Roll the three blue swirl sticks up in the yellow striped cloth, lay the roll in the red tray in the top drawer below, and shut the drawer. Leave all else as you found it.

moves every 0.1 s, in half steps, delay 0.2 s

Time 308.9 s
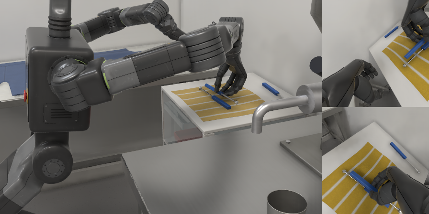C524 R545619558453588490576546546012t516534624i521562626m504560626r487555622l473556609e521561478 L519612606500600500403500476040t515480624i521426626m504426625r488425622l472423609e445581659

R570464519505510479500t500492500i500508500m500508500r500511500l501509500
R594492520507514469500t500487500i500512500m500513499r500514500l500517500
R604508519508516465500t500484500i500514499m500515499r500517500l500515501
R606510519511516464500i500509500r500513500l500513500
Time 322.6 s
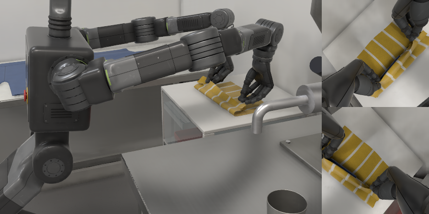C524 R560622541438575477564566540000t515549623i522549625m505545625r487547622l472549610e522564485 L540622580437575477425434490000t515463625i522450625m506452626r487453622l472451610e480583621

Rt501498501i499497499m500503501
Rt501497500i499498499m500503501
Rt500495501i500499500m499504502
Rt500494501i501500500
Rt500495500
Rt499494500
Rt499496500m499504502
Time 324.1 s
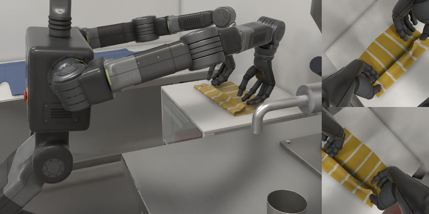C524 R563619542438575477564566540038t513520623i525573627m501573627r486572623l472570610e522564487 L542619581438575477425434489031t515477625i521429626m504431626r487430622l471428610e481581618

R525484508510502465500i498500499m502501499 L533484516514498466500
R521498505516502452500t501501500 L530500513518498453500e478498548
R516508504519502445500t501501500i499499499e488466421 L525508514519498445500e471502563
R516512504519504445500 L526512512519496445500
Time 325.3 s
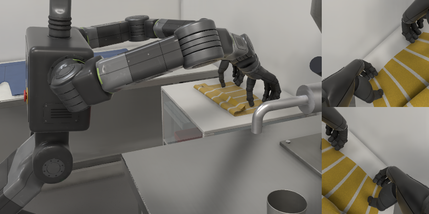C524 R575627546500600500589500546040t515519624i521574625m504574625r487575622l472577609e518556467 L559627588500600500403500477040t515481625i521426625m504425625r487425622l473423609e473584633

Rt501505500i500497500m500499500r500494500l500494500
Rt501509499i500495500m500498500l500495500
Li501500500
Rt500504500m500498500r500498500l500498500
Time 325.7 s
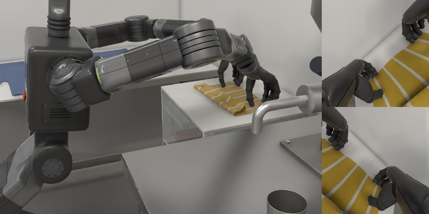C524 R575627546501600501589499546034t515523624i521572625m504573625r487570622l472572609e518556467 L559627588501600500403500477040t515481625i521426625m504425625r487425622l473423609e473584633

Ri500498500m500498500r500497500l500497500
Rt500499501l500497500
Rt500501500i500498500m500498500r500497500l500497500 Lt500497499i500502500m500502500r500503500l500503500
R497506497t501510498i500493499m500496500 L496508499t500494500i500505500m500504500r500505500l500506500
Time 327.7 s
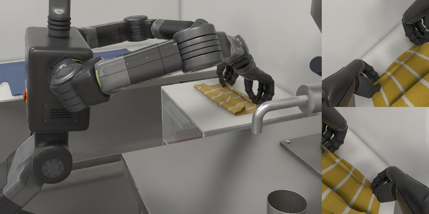C524 R572627545501600501589499546000t516551619i522555625m504552623r487553622l472555609e518558463 L556627587501600500403501477004t514464624i521445625m504445625r487450622l472447609e472584635

R489500495 L481490493502502499500t500496500i500504500m500504500e494488507
R479486493500498498500i498487495m500497499 L474474490503504495500t500496500i500505499m500505500
R469470491502496492500 L468458486504504493500t500494500i499506499m500505500
R460460488504496484500r500499500 L459456482505504489500t500493500
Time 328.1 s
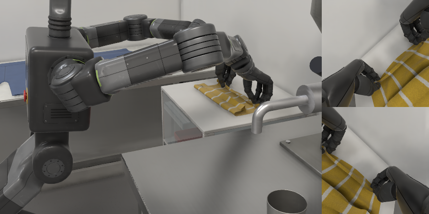C524 R570627544501600501589499546000t515552619i522555625m504552623r487551622l472553609e517557462 L553625586503600501402503478000t515462625i522448626m504449626r487453622l472451609e471582637

R452464486505496481500i498486494m501497499l500499500 L449462482506502483500t501487496i499507498m501504498
R445476483508498477500t503512495 L441474480507502479500t503475490i498514495m501507496
R441486480510498474500t503512494 L437486479508502477500t504467484i498519492m501510495
R451494482508500477500t500491506i499496501m500498502r500497500l500497500 L447498481507500481500m501510495e489498512
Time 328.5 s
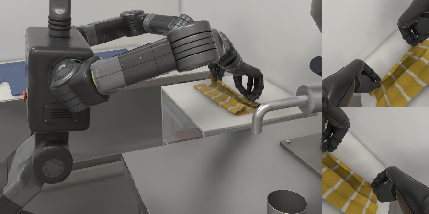C524 R561620541514599505586485548000t515551619i522555625m504551623r487550622l472552609e513554453 L543617582514599505403515481000t514461626i521448626m504451626r487453622l472451609e468580640

R475498492505500487500t500492505
R494500501501500496500t500494504i499492498m500497501
Rt500499502i499491497m500496500 L500500502500500500500
hold
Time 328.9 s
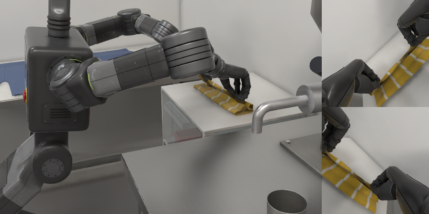C524 R555619539525596509584474547000t515546624i522553626m504549626r487547622l472549609e511556448 L537617579523597508405524481000t513460625i520449626m502452626r487453622l472451609e466579642

Rt501502500m500498499
Rt502512495i498488496m500495497
Rt503524489i498481492m501492495
Rt504528487i497479491m501491495
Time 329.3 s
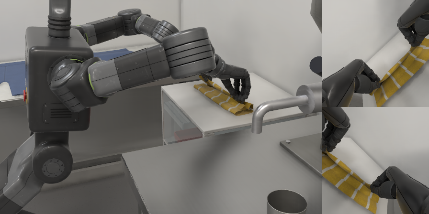C524 R555619539525596509584474548000t514547624i521552626m504548626r487547622l472549609e511556448 L537617579523597508405524482000t513460625i520449626m502452626r487453622l472451609e466579642

hold
hold
hold
hold
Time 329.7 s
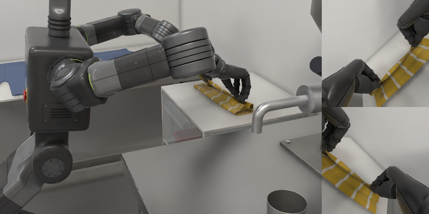C524 R555619539525596509584474548000t513550623i523550626m502548626r487547622l472549609e511556448 L537617579523597508405524482000t513460625i520449626m502452626r487453622l472451609e466579642

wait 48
R498486501t505523489i496483492m502492495r500501500l500501500
R500478502499500504500t503508496i497494497m501501499r500508501l499506501
R509480504491500520500t502487501i499510500m501515500r499518501l499518501
R521490507484500539500t503475502i500520501m500520500r499521500l500520500
R526494510482500551500t503477502i501517500m501518500r501513499l501514499
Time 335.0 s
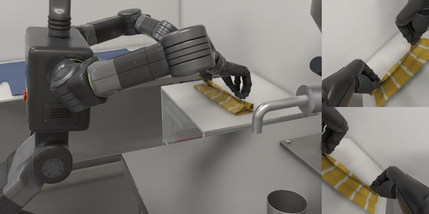C524 R556617539519598506585480548000t513550622i522554626m503552625r487556623l471557610e511553449 L537617579523597508405524482000t513460625i520449626m502452626r487453622l472451609e466579642

R526498512481500553500t501482501i499512500m501511500r501508499l501507499
R524500512481500553500i499504499l501505499
R520500511484500550500t499495500
R516498510486500540500
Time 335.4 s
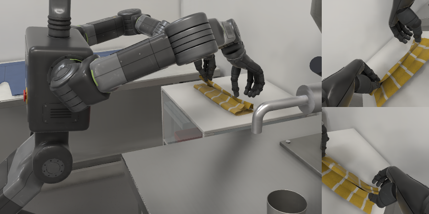C524 R561617541478597491585523547032t516524625i521571626m504571626r487571621l472573609e515552462 L537617580523597508405524482000t513460625i520449626m502452626r487453622l472451609e466579642

R511498507489500530500
R505498503494500517500
hold
hold
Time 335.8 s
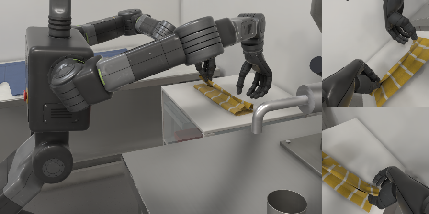C524 R563617542460591486579542545033t515523625i521571625m504571626r487572621l472574609e519556472 L537617580523597508405524482000t513460625i520449626m502452626r487453622l472451609e466579642

hold
hold
hold
R499514498503500488500t500504500i500497500m500496500r500497500l500497500
R497528497507500479500t500506500i500495500m500494500r500495500l500494500
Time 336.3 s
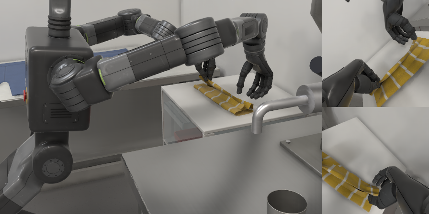C524 R563617542461591486579542545033t515523625i521571625m504571626r487572621l472574609e519556472 L537617580523597508405524482000t513460625i520449626m502452626r487453622l472451609e466579642

R497534495510500474500t500506500i500495500m500494500r500495500
R497530495510500476500t500505500i500495500m500494500r500495500l500495500e492494471
R494520499506500483500t500505500i500495500m500494500r500495500l500495500e495496485
R493508502t500504500i500495500m500494500r500495500l500495500e497496495
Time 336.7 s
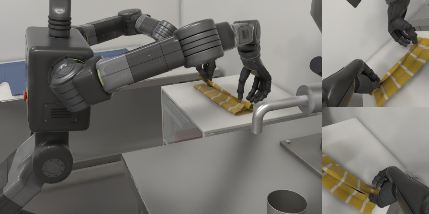C524 R563623541476597491584526547020t515529625i521565625m504564626r487566622l472568609e517556466 L537617579523597508405524482000t513460625i520449626m502452626r487453622l472451609e466579642

R493502502500500498500t500505500i500495500m500494500r500495500l500495500e500500500
R493498502t500505500i500495500m500494500r500495500l500496500
R493496502t500505500i500494500m500494500r500495500l500495500
R493496502t500505500i500494500m500494500r500495500l500495500
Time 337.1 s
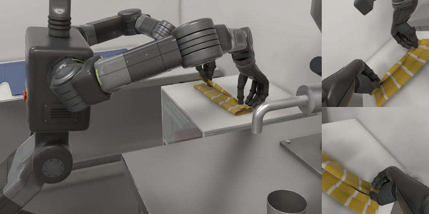C524 R563625542479597492585522548009t515534625i521560626m504557626r487560622l472562609e517555465 L537617580523597508405524482000t513460625i520449626m502452626r487453622l472451609e466579642

R493496502t500505500i500494500m500494500r500495500l500495500
R493498502t500505499i500494499m500494499r500495500l500495500
R493498502t500506500i500494499r500495500l500495500
R491496502500500498500t500506500i500494499r500494500l501495500
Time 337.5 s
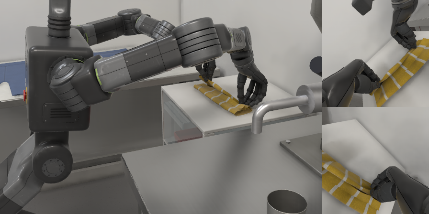C524 R562625542479597492585522548000t515540625i521553626m504550626r487554622l472556609e517555465 L537617580523597508405524482000t513460625i520449626m502452626r487453622l472451609e466579642

R490488500504500493500l501495500
R486480497505500487500t500507497i499495498m501497499
R481474493507500481500t502520492i498488495m501494497 L496498499500500498500
R477476492508500477500t503530487i497483493m501492496 L492498498
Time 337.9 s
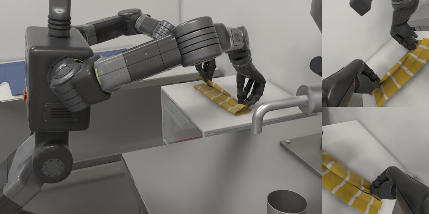C524 R560623542484598494586517548000t515542626i522551626m504548626r487547622l473549609e516553463 L537617580523597508405524482000t513460625i520449626m502452626r487453622l472451609e466579642

R472482489509500471500t504532486i498482492m501491495 L482502496503500495500
R466490488512500468500e484500455 L475504492505500489500
R462496487512500466500t504527487i496482492e490518454 L470506489505500487500
R464502489511500470500t501497500i500498499m499503499r500504500l500502500e495524460 L469508491505500489500
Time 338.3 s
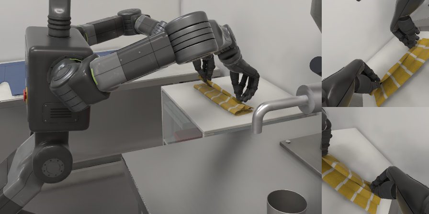C524 R557620541500600499587500549000t514547624i522551626m504547626r487547622l473548609e512550455 L535617579526596510405527482000t513460625i520449626m502452626r487453622l472451609e466580642

R469504491510500476500t501496500i500498499l500504500 L471510491504500491500
R477502494509500481500m500503500l500504500 L473510492502500490500
R486500497505500489500t504527489i498484493m501491497r500497500l500499500 L483506494
Rt505533486i498483492m501489496 L492502498500500498500
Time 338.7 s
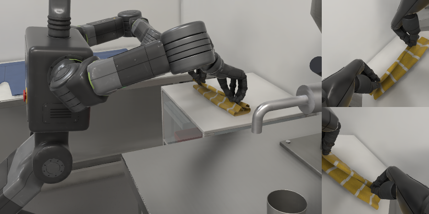C524 R551620539520598507585479548000t514542625i521550625m504550625r487550622l473551609e511554448 L530620577533593512408535483000t513460625i520449626m502452626r487453622l472451609e466582642

Rl500497500
hold
R498498501
hold
